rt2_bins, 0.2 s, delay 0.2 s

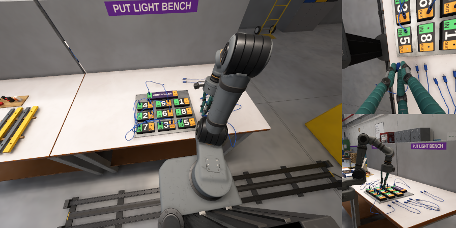R 396 -89 146, -20 15 -97, 80 59 -8, 16. Base. Head -8 55. Camera 11 159 714, 57 -8 -82, -14 -99 0

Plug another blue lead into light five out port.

0 134 141 114 102 143 108 241 128 128 128 128 128
